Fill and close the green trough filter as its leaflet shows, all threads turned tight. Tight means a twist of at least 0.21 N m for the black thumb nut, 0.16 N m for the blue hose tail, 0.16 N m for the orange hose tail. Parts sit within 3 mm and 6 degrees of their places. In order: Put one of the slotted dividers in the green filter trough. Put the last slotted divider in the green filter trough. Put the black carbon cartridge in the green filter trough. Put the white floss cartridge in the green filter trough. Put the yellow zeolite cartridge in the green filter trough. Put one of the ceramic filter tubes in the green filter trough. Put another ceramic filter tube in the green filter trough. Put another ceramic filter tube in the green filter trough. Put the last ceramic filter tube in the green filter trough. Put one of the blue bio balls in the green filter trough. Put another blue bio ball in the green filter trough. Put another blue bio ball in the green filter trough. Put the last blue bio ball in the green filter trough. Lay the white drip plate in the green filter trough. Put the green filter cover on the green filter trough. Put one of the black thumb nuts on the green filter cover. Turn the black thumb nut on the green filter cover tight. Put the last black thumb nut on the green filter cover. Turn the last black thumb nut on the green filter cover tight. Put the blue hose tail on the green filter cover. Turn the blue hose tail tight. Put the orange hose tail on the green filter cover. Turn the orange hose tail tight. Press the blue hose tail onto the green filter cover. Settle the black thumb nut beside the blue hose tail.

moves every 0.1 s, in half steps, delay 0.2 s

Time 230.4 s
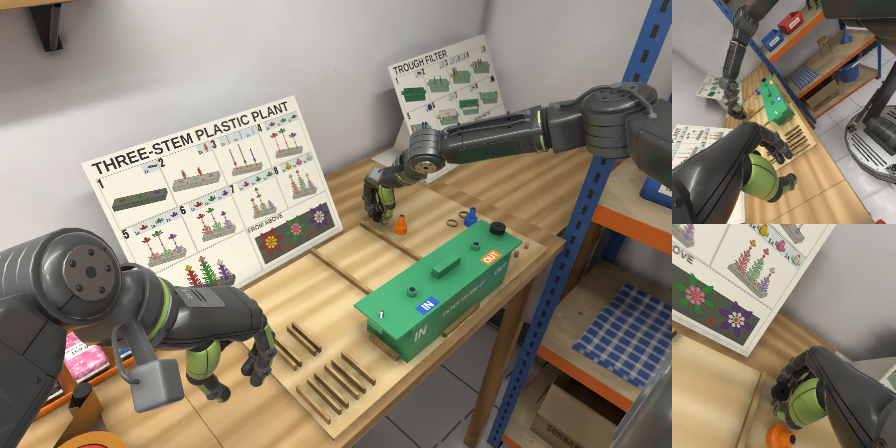C537 R521646452500600500441500581021t515527624i521563625m504562625r487557622l472559609e601568403 L474604320500600500427500432019t515470624i524436626m506435626r490460566l479461560e449562231

R498478440500424500500t501514497i499492498m500495498
R498482440498424499500t501515496
R497482439498420499500i499491497e514542494
R496480432497410501500t501516496i500489497m501493498r500498500l500498500
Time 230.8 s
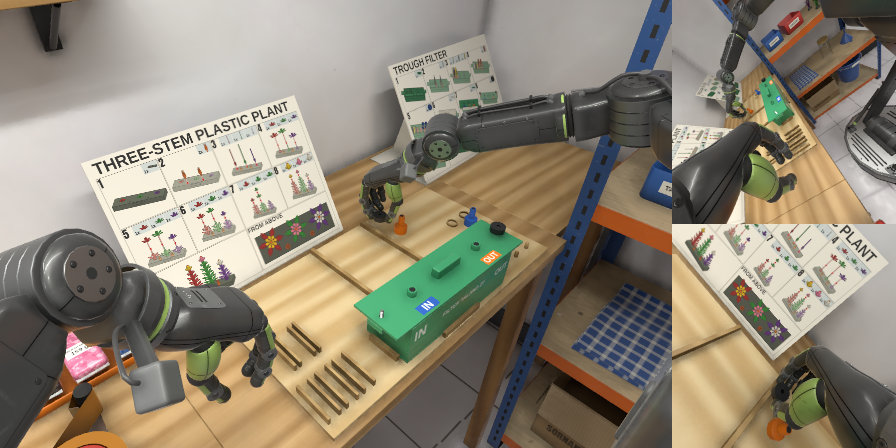C537 R520640441501600500410501544020t514527624i521563625m504562625r487557622l472559609e609565404 L474604320500600500427500432019t515470624i524436626m506435626r490460566l479461560e449561231

R498480424497400501500
R495474420497396501500
R496476418497396501500
R496476418498396499500e431500497
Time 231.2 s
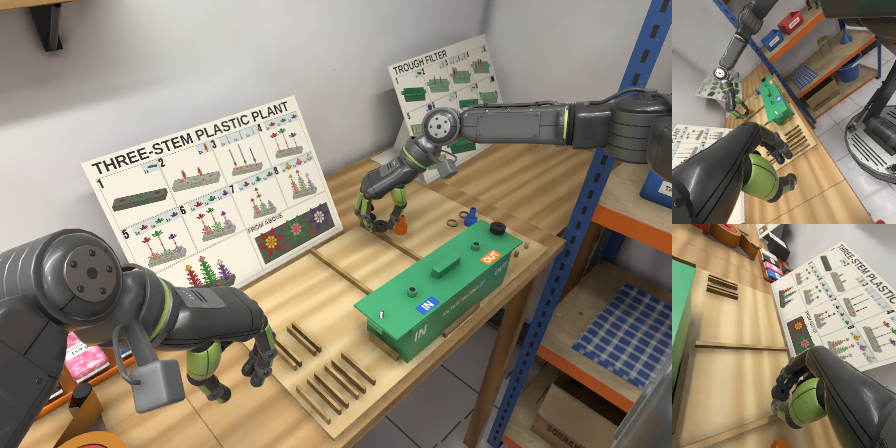C537 R520636427501600500402501480020t514527624i521562625m504562626r487556622l472558609e609573403 L474604320500600500427500432019t515470624i524436626m506435626r490460566l479461560e449562231

R495476420498398499500e423492495
R495476420498398499500e416490491
R497478421498398499500e415492486
R497476421499396497500e413486480
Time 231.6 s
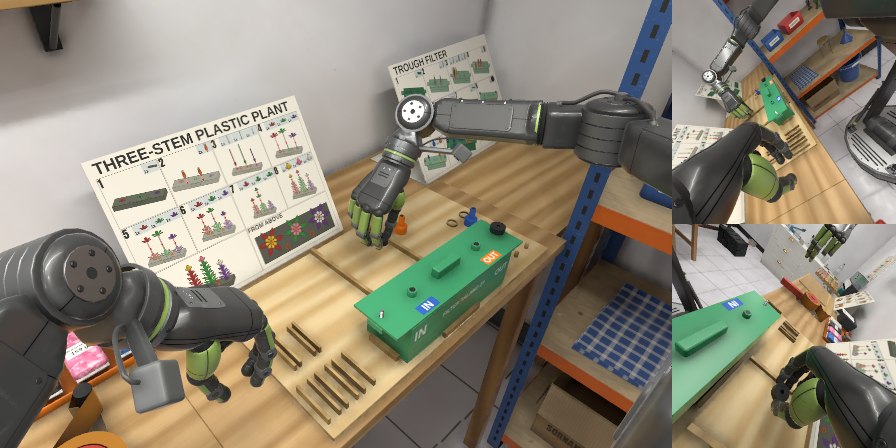C537 R519631410500600500443500418020t514527624i522562625m504562626r487556622l472558609e597573402 L474604320500600500427500432019t515470624i524436626m506435626r490460566l479461560e449562231

R499476422499398497500e414482479
R499476422499398497500e420480475
R496476423499396497500e428476470
R496476423501398498500t502517495m500493497e426454469
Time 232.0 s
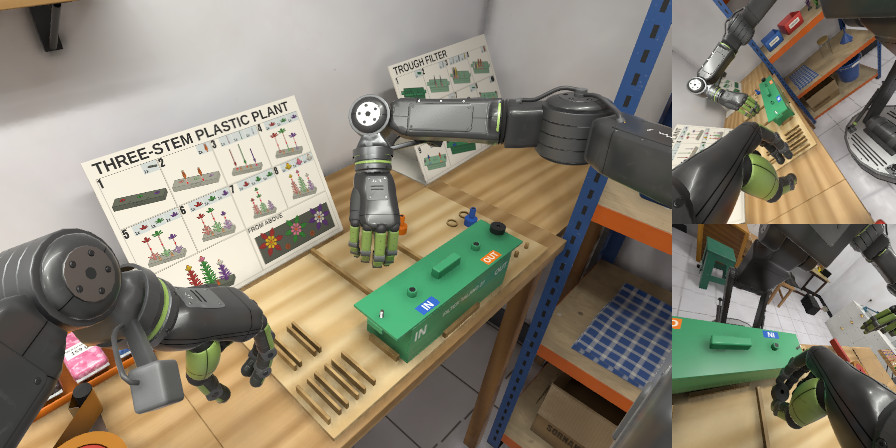C537 R518626394500600499515499401020t514527624i522562625m504562626r487556622l472558609e581570399 L474604320500600500427500432019t515470624i524436626m506435626r490460566l479461560e449562231

R496476423501398498500e429432464 Le499502502
R498478424499400497500e433436459
R499488431499408497500e444460461
R499504447498428499500e462486470
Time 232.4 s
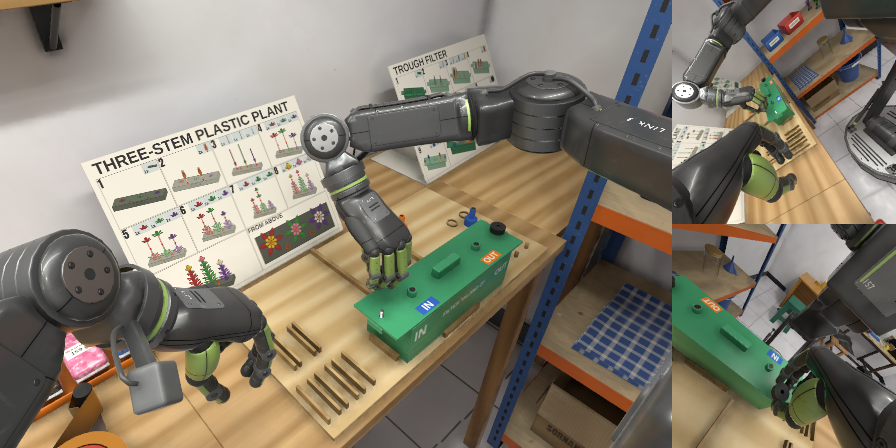C537 R517621378501600500579499439020t514527624i522562625m504562626r487556622l472558609e567560393 L474604320500600500427501432019t515470624i524436626m506435626r490460566l479461560e449562231

R500514466498452499500
R503510486500478500500
R504504497500494500500t502513497i499492497
R503500499t502511498i499493498m501494498
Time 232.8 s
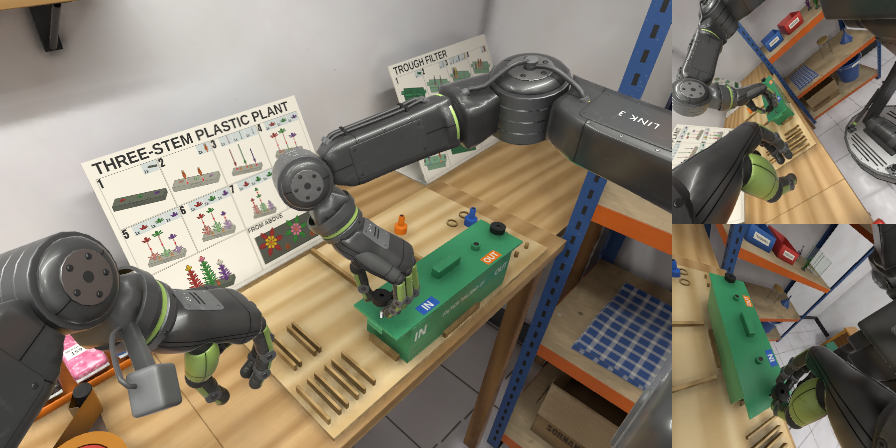C537 R516622366502600500599498489019t514527624i522562625m504562626r487556622l472558609e558555386 L474604320500600500427501432019t515470624i524436626m506435626r490460566l479461560e449563232

hold
hold
R504504502m500495498
R507510504
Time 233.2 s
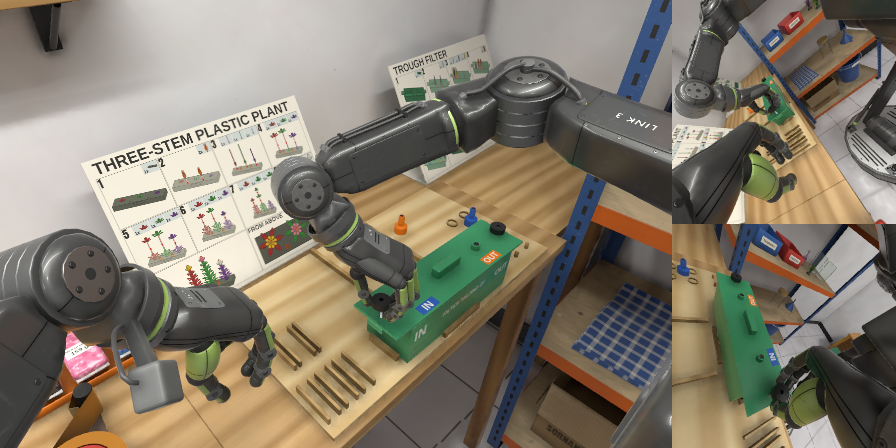C537 R516622366502600500600498492020t515526625i521562625m504561626r487556622l472558609e557556386 L474604320500600500427500432019t515470624i524436626m506435626r490460566l479461560e449562232

R507512504
R504510502
hold
hold
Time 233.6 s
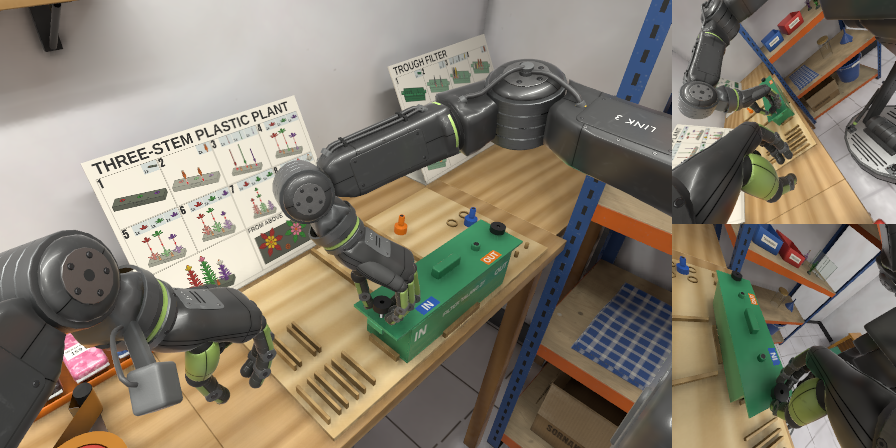C537 R516624366502600500600498492020t515526625i521562625m504561626r487556622l472558609e558557386 L474604320500600500427501432019t515470624i524436626m506435626r490460566l479461560e449562232

hold
R503504499
R504508500502508501500
R504506500501548503500
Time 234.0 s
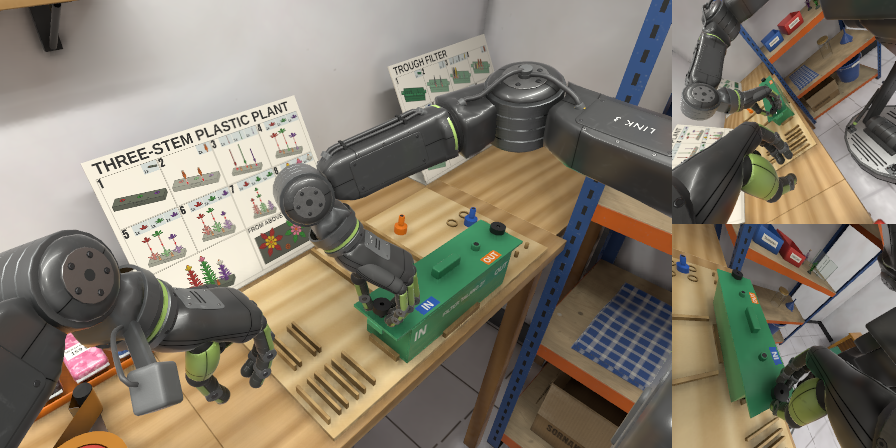C537 R516625366502600500600498492020t515527625i521562626m504561626r487556622l472558609e557557386 L474604320500600500427501432019t515470624i524436626m506435626r490460566l479461560e449562232

R504502500501592503500e534512525 Le500500500
R504500500499614502500t500513497i499492498
R504500500500618500500t501515496i499491497m501494497e562510540
R504498500500620500500t502516496i499490497m501493497
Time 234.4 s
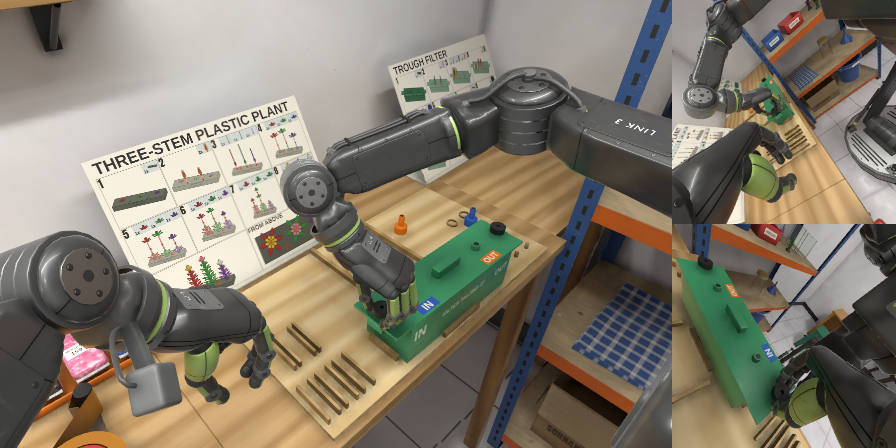C537 R517627366501600500591499459020t515527625i521562626m504561626r487556622l472558609e561560389 L474604320500600500427501432019t515470624i524436626m506435626r490460566l479461560e449562232

R503498499502620501500t503517495e590500544
R503498499501620503500m500492497e598492537 Le500500500
R502498501499618502500
R502500501499616502500e595474522
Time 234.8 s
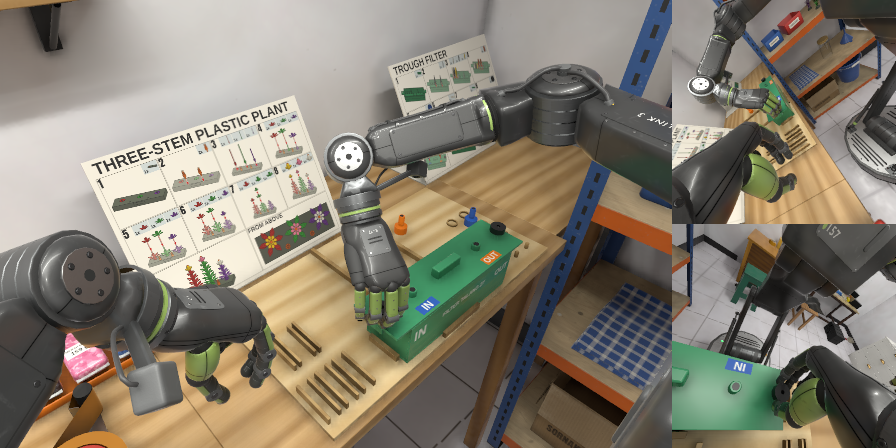C537 R517627365502600501527500404020t513527624i521562625m504562626r487556622l472558609e577561398 L474604320500600500427501432019t515470624i524436626m506435626r490460566l479461560e449563232

R502500501501612503500 Le499496502
R503498499499592502500
R504498500499568502500
R503500499500556500500
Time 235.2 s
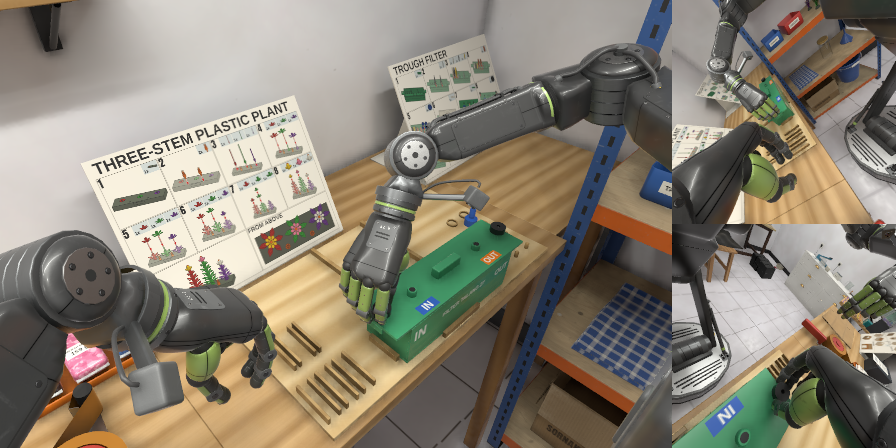C537 R516627365502600500445501416019t514528624i521562626m504562626r487556622l472558609e596555403 L474604320500600500427501432019t515470624i524436626m506435626r490460566l479461560e449563231

R503500499502552501500e490430485
R503498499502548501500
R504498500500544500500e478444481
R505500498500540500500e499490497
